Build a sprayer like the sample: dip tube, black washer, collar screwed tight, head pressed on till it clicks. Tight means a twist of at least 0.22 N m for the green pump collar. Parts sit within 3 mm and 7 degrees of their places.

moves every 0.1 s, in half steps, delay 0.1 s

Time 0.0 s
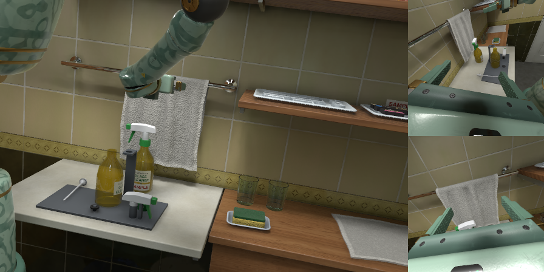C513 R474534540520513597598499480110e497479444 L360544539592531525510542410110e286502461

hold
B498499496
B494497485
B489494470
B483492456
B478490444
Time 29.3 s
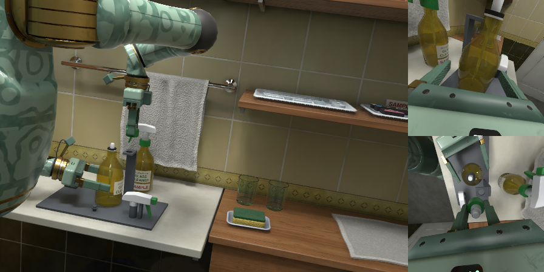C513 R454571529500600500482500598035e493494472 L446608529597519516516500401110e334568487

R469520508500430500500 L514502502
R475520507502460500500 L512502501
R479516506500486500500 L510500501500500500461
R488510503500496500500 L506502501
L502500500
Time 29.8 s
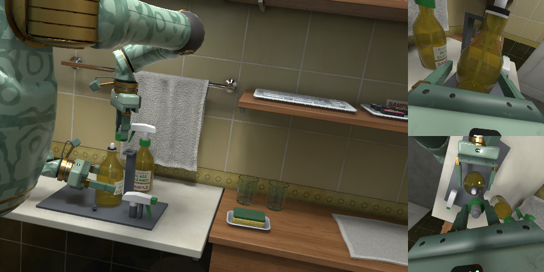C513 R447575531500600500449500586035e487496476 L449609530597519516516500401075e338568487

hold
hold
L500498500500500500495
hold
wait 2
R489502493
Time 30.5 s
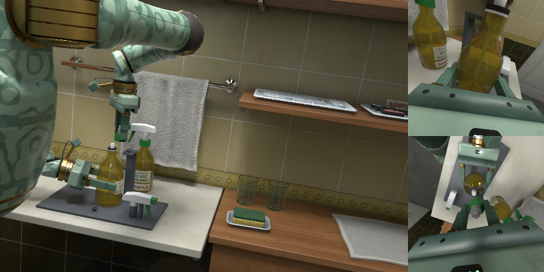C513 R447575531499600500449500586035e488496476 L449608530597519516516500401075e338568487

R478506485
R476514485
R479520488
R489522493
R496524498 L500500498
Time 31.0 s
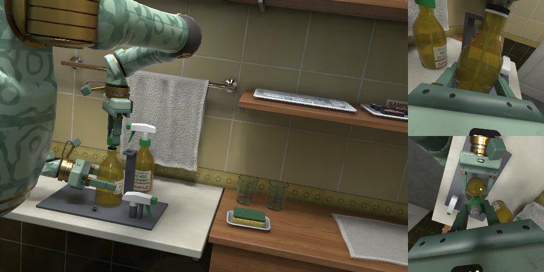C513 R442579528500600500449500586035e486498476 L449608530597519516516500401075e338568487

R500522500
R500516500
R500508500
hold
hold
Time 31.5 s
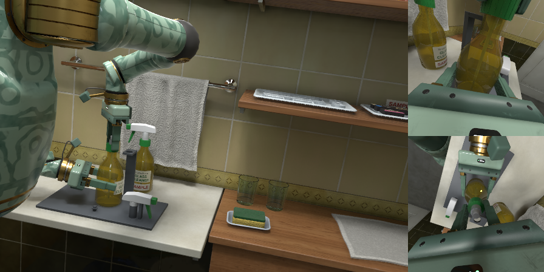C513 R442583528500600500449500586035e485501477 L449609530597519516516500401075e338568487

R500502500502524500500
R500502500502554500500
R498502500500584500500
R498502500500606502500e507526491
R498502498502616502500
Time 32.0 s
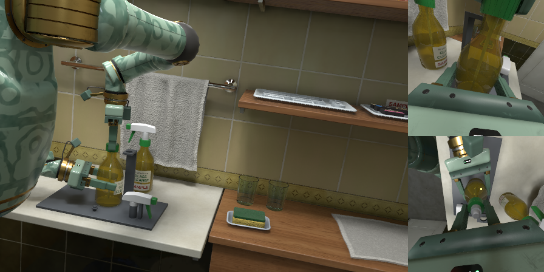C513 R442583528500600500505500600035e486504476 L449609530597519516516500401075e338568487

R500502498502620502500
R500502500502620502500
R500502500500620500500
R498502500500620500500
R498502500502620500500
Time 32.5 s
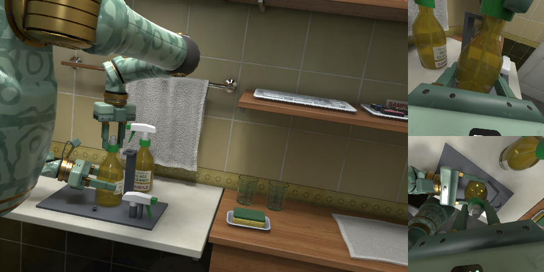C513 R442583528500600500591500540035e487509474 L449609530597519516516500401075e338568487

R500502500502620502500
R500502498502618502500
R498502500500618502500
R498502500500620502500e495534491
R498502500502620502500
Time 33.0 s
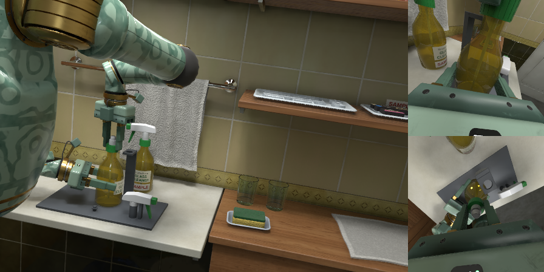C513 R442583528500600500577500436035e487516472 L449609530597519516516500401075e338568487

R500502500502620502500
R500502500502620502500
R498502500500620502500e494518497
R498502500500620502500e498506500
R498502500502620502500e500500500
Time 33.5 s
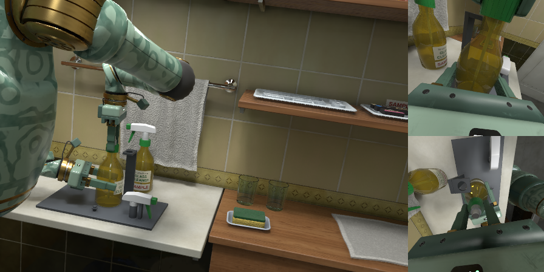C513 R442583528500600499477500403035e486521471 L449609530597519516516500401075e338568487

R500502500502618500500
R500502500502612500500e496516496
R500502500502588502500
R500502500500560502511
R500502500500532500500
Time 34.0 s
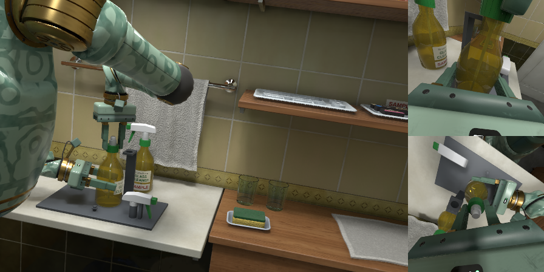C513 R442584528500600499410500455046e485524470 L449609530597519516516500401075e338568487

hold
hold
R500498500500496500500
R500498500500476500500
R500498500500452500500
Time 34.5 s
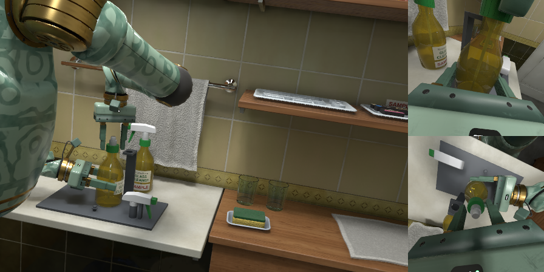C513 R442584528500600500412500453046e485524470 L449609530597519516516500401075e338568487

R500500500500424500500
R498500498500400500500
R498498500500390498500
R500498500500388498500
R498498500498386500500
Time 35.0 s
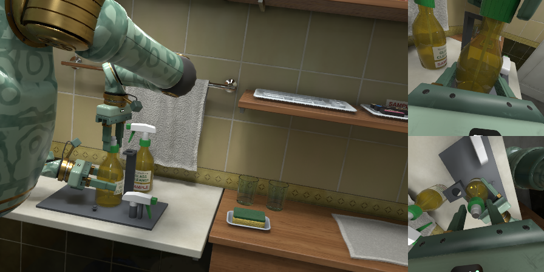C513 R442584528500600500481500402046e486518472 L449609530597519516516500401075e338568487

R498498498498386500500
R500500498500388500500
R500500498500388498500
R500498500500388498500
R498498500498386500500
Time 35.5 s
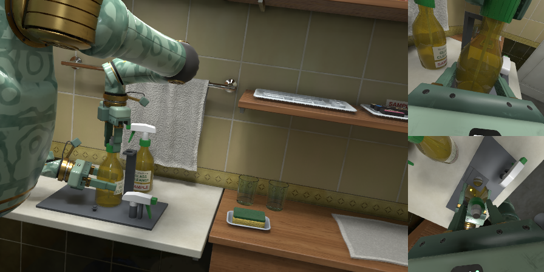C513 R442584528500600500577500436046e487511474 L449609530597519516516500401075e338568487

R500500498498386500500
R500500498500388500500
R500498500500388500500
R500498500500386500500
R500498500500386498500
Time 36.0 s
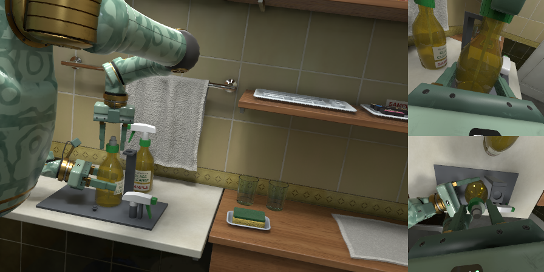C513 R442584528500600500593500537046e486505476 L449609530597519516516500401075e338568487

R498500498500386498500
R498498498500388500500
R500498498498388500500
R502498500498386500500
R500500500500386500500
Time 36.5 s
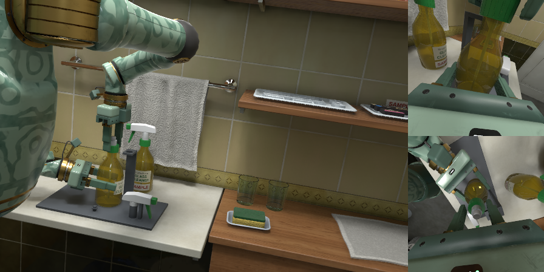C513 R442584528500600500513500599046e485500477 L449609530597519516516500401075e338568487

R500500500500386500500
R500500498500388498500
R500498500500388498500e496496504
R500498500498388498500
R500500500498388500500
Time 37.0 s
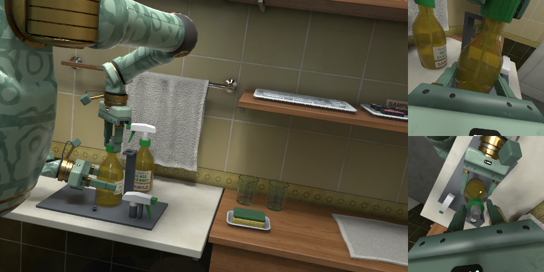C513 R442584528500600500420500560046e484497478 L449609530597519516516500401075e338568487

R500498500500394500500
R500500498500418500500
R500500498500446500485
R500498500500472500500
hold
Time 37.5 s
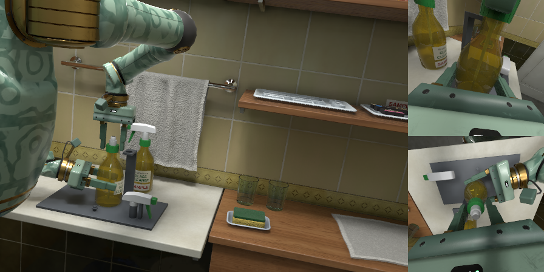C513 R442584528500600500400500498035e483495478 L449609530597519516516500401075e338568487

hold
hold
R500498500500500500495
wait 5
R498496500
hold
hold
hold
R500498498500524500500
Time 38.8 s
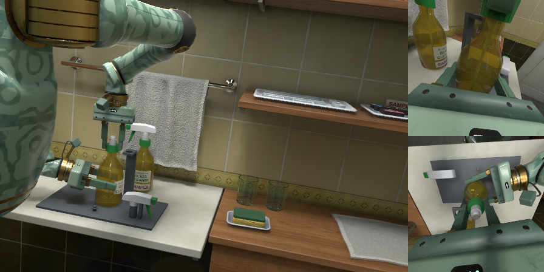C513 R442584528500600500400500498035e483495478 L449608530597519516516500401075e338568487

R500498498500550500500
R500498500500578500500
R500498500500600500500
R498498500502610500500
R498498498502614502500
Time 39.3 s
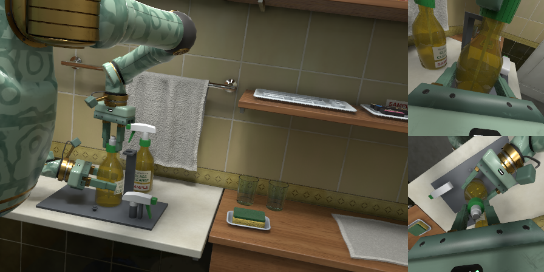C513 R442584528500600500419500559035e484497478 L449608530597519516516500401075e338568487

R500498498502614502500
R500498500502614502500
R498498500502612502500
R498498500502614502500
R498498500500614500500
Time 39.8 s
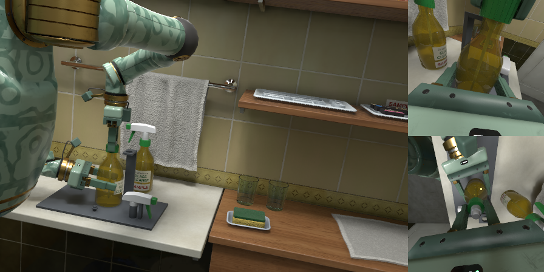C513 R442584528500600500513500599035e485501477 L449608530597519516516500401075e338568487

R500498500500612500500
R498498500502614502500
R498498500502614502500 L500500500
R498498498502614500500
R498498498500614500500e505524493
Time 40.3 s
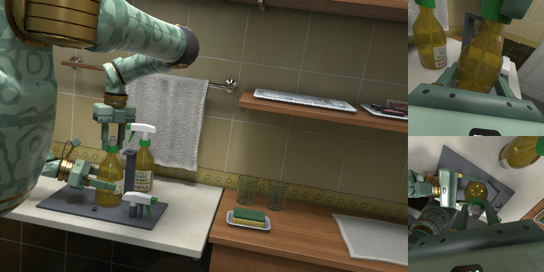C513 R442584528500600500593500537035e486505476 L449608530597519516516500401075e338568487

R500498500500612502500
R500498500500614502500
R500498500500614502500
R498498500502614500500
R498498500502614500500
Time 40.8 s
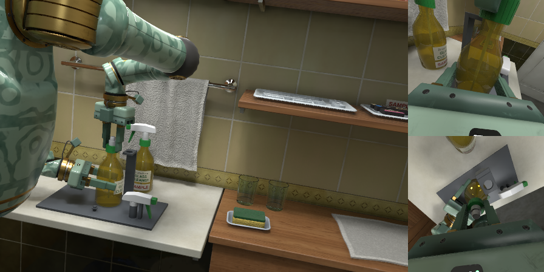C513 R442584528500600500577500437035e487511474 L449608530597519516516500401075e338568487

R500498500502614502500
R500498500502614502500
R500498500502612502500
R498498500502612502500
R500498500502612502500
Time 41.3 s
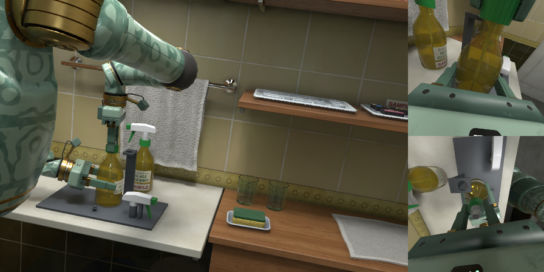C513 R442584528500600500482500402035e486518472 L449608530597519516516500401075e338568487

R500498500502612502500
R500498500502606500500
R500498500500582500500
R500498500500554502511
R500498500502528500500
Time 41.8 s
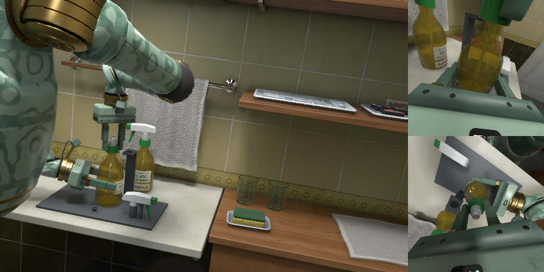C513 R442584528500600499412500453035e485523470 L449608530597519516516500401075e338568487

hold
R498500498500500500500
R498500500498496500500
R498500500500476500500
R500500500500452500500
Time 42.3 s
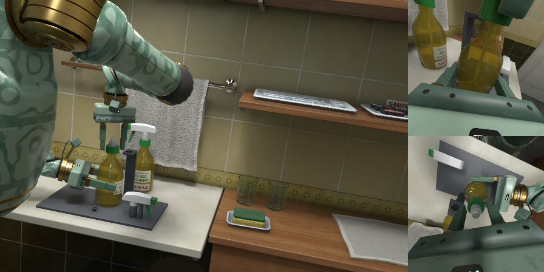C513 R442584528500600500410500457046e485523471 L449609530597519516516500401075e338568487

R500498498500422500500
R500498500500400500500
R500500500498390498500
R500500500498386498500
R498498500500386500500
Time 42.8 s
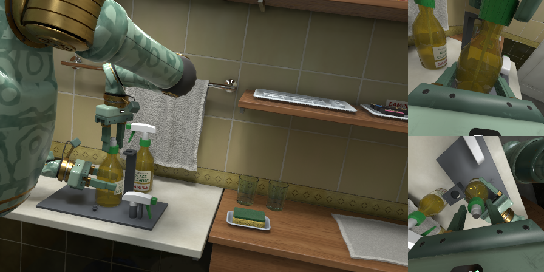C513 R442584528501600500471500404046e486517473 L449609530597519516516500401075e338568487

R498498498500388500500
R500498498500388500500
R500498500498388498500
R500500500498388498500
R498500498500386500500
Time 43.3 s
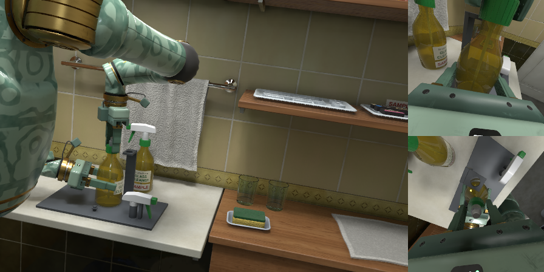C513 R442584528501600500570499429046e486510475 L449609530597519516516500401075e338568487

R500498498500386500500
R500498498500386500500
R498498500500388500500e498488504
R498498500500388500500
R500500500500386498500
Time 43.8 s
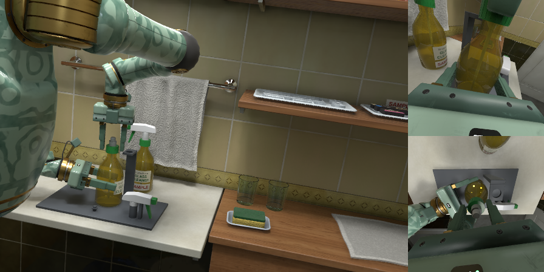C513 R442584528500600500596500527046e486505475 L449609530597519516516500401075e338568487

R500500498498388498500
R500498498498386500500
R500498500500386500500
R502500500500386500500
R500500498500386500500
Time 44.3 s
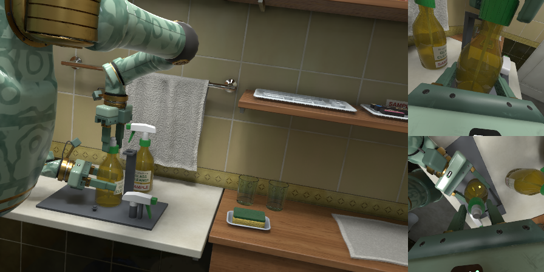C513 R442584528500600500523500597046e485500477 L449609530597519516516500401075e338568487

R500498500500388498500
R500498500500388498500
R498500500498386500500
R500500498498386500500
R500498500500390498500
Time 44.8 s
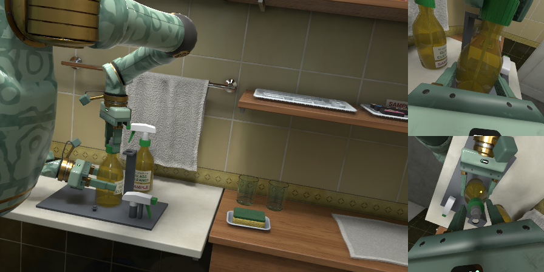C513 R442584528500600500426500567046e483497478 L449609530597519516516500401075e338568487

R500498500500396498500
R500498500500418500500
R500500500500444500481
R500500498500472500500
hold
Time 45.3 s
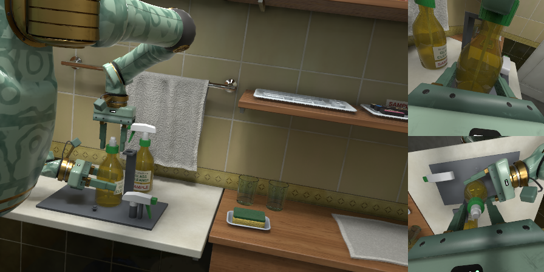C513 R442584528500600500400500499035e483495478 L449609530597519516516500401075e338568487

hold
hold
hold
R500498500498524500500
R500498500500554500500
R498500498500584500500
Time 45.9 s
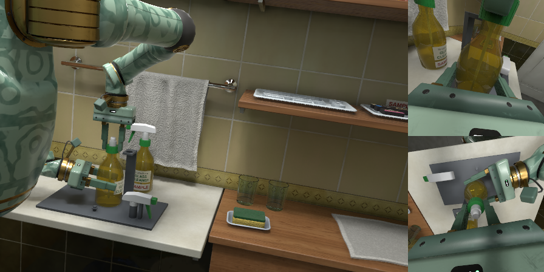C513 R442584528500600500402500517035e483495478 L449608530597519516516500401075e338568487

R498500498500604502500e509516495
R500498498500614502500
R500498500502616502500
R498500500502618502500
R498500500502618502500
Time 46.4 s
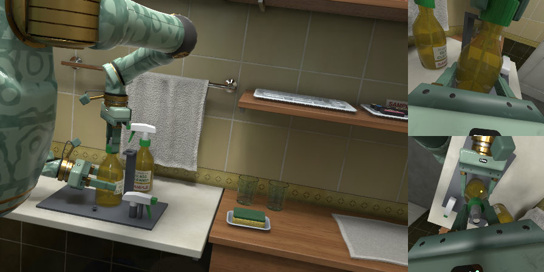C513 R442584528500600500465500594035e484499478 L448609530597519516516501401075e338568487

R498500500502618502500
R498500500502618500500
R500498500502618500490
R500500500502618502500
R500500500502618502500
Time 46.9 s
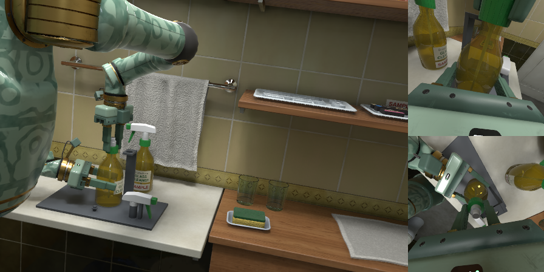C513 R442585528500600500569500573035e485503476 L448609530597519516516500401075e338568487

R500500500502618500500
R498500500502618500500
R498498500502618500500e503524494
R498500500500618500500
R500500500500618502500
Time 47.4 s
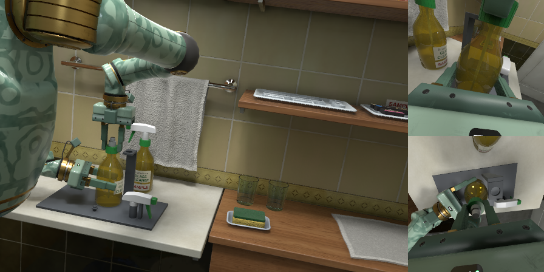C513 R442585528500600500596500471035e486508475 L448608530597519516516500401075e338568487

R500500500502616502500
R500498500502610502500
R500498500502588502500
R498500500500560502500
R498498502500530500500
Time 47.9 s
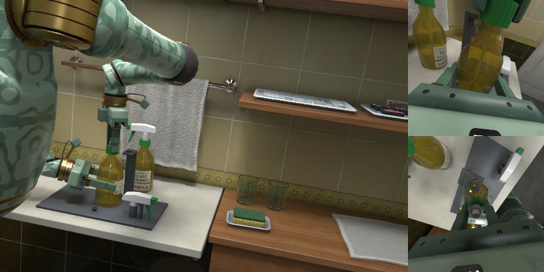C513 R442585528500600500539499408035e486513473 L449609530597519516516500401075e338568487

hold
R500498500
hold
R500498500502500500500
R500498500502508500500
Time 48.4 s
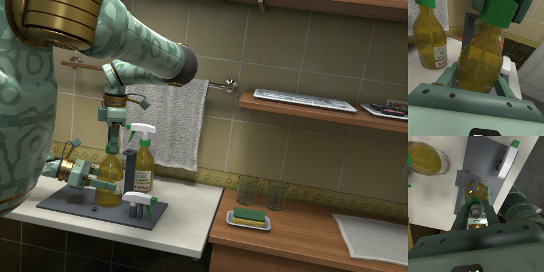C513 R442585528501600499535499406035e486513474 L449609530597519516516500401075e338568487

R500498500502514500500
R500498500502522500500
R500498500502528502500
R500498500502530502500
R500498502502532500500
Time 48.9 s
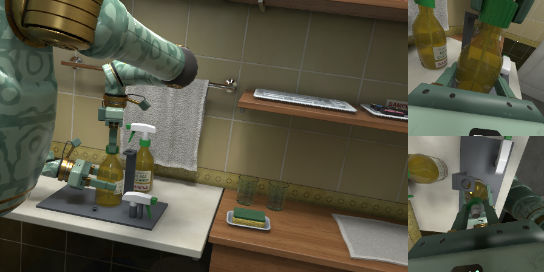C513 R442585528500600500515500401035e487515473 L449609530597519516516500401075e338568487

R500498502502534500500
R500498502502534500500
R500498500502534500500
R500498500502534500500
R500500500502536500500
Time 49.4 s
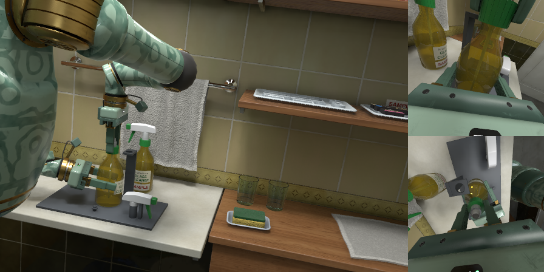C513 R442585528500600499483499402035e486517472 L449609530597519516516500401075e338568487

R500498502502534500500
R500498502502534500500
R500498500502534500500
R500500500502534500500
R500500500502534500500
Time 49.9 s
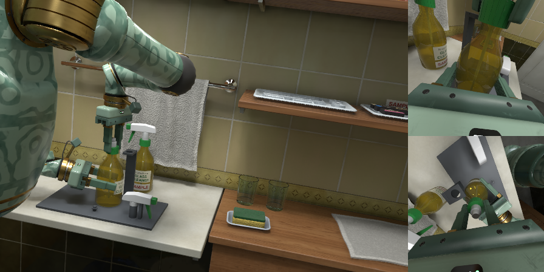C513 R442585528500600499452499412035e486519472 L449609530597519516516500401075e338568487

R502498500502534500500
R502498500502534500500
R500500502502536500500
R500500500502536500500
R500500498500488500500 L500500500500500500500
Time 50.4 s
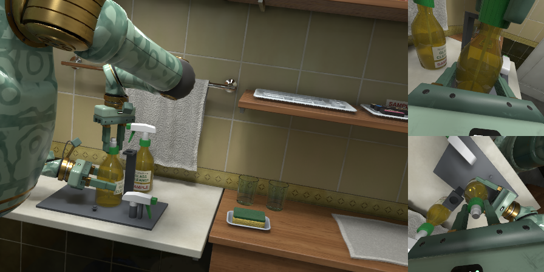C513 R442585528500600500428500431035e486521471 L449609530597519514515500401075e338568488

hold
L500498498500500500500
hold
hold
R500498500498506500500
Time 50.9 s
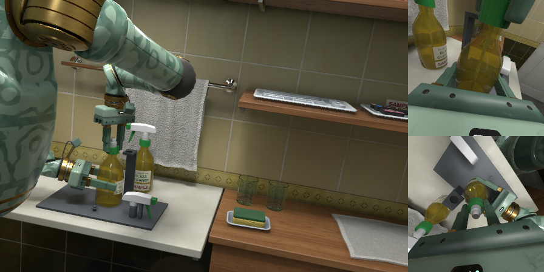C513 R443585528500600500435500424035e486520471 L449609530597519516516500401075e338568487

R500498498500512500500
R500500500500512500500
hold
hold
hold
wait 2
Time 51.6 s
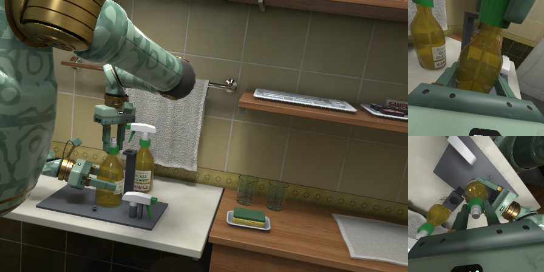C513 R443585528500600500431499427035e486521471 L449608530597519514514500401075e338568488

R500500498500502500514
hold
hold
R498498500
R498496500
R500480500
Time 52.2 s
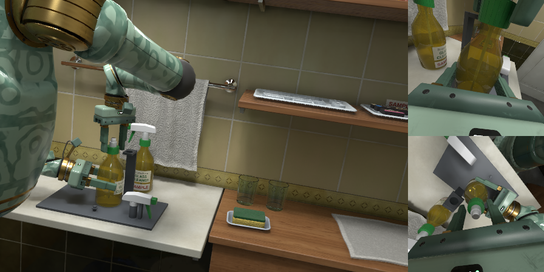C513 R442585528500600499431499428049e486521471 L449608530597519515516500401075e338568488

R500462500
R500442498
R500430496500498500494
R503436494500484500500
R509448493500464500500
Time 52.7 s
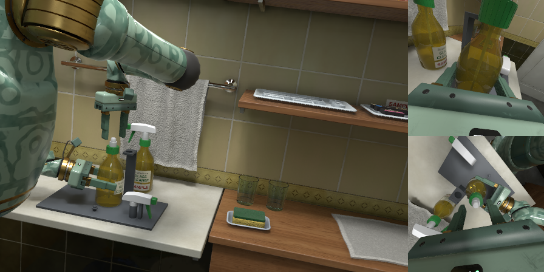C513 R443572528500600500432500426043e489512472 L449608530597519515516500401075e338568488

R518464482498432500500
R527476473498404498500
R532496469500390498500 L500500498
R534512470500384500500
R532522471498382500500
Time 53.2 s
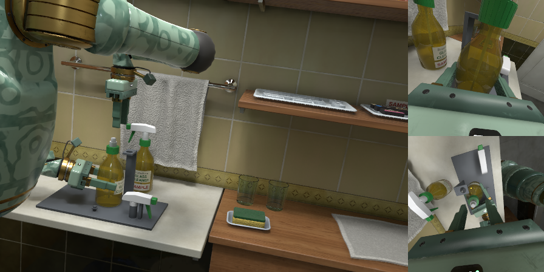C513 R449566522500600500504500400043e498503467 L449609530597519515516500401075e338568488

R527528475498382500500
R523530478500384500500
R521532478500382498500
R520534480500382498500
R520534482500384500500
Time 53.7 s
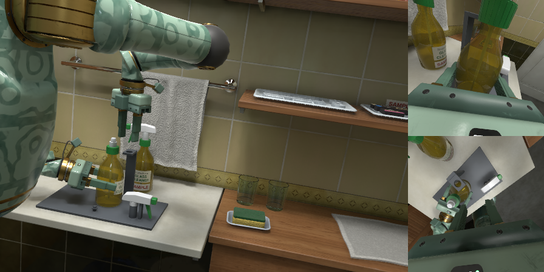C513 R456574516500600500591500459043e503501463 L449609530597519515516500401075e338568488

R520536484500384500500
R518538482500382498500
R516542484500382498500
R514544485498384500500
R514544487498390500500
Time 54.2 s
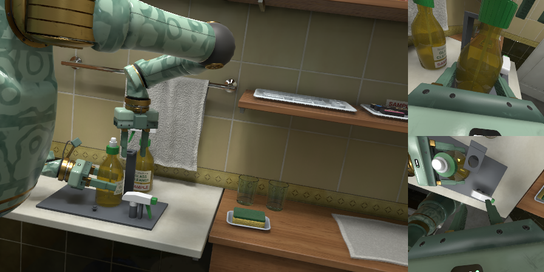C513 R461585512500600500578500563043e504501461 L449609530597519515516500401075e338568488

R511544489500398500500
R509546491500424500500
R507546491500452500500
R505540495500478500500
R500532498
